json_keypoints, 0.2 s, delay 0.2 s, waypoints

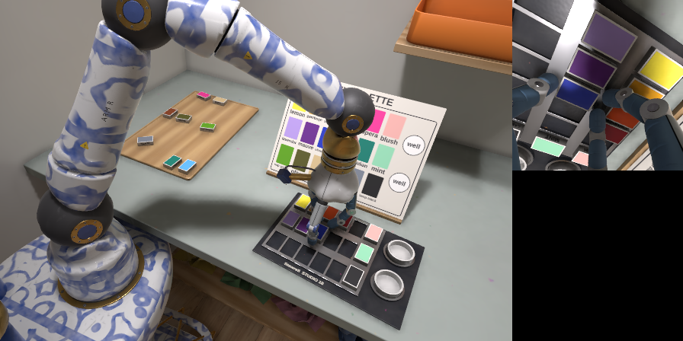R 287 -381 25, 0 -1 -100, 98 -20 0, 39, tips 0 -52 146, 13 7 147, -13 7 147. Base. Camera -199 -407 540, 72 26 -64, 37 -93 4
{"arm": {"points": [286.7, -380.2, 145.5, 258.4, -375.3, 25.3, 315.8, -387.0, 25.6], "thumb": [0.0, -52.4, 146.1], "index": [12.7, 6.9, 147.0], "middle": [-13.1, 7.3, 147.2]}, "base": [0.0, 0.0, 0.000]}

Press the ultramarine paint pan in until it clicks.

{"arm": {"points": [288.5, -379.4, 153.5, 260.5, -374.6, 33.3, 317.4, -386.2, 33.6], "thumb": [0.0, -52.0, 146.1], "index": [12.6, 6.9, 146.2], "middle": [-12.7, 7.2, 147.1]}, "base": [0.3, 0.1, 0.000]}
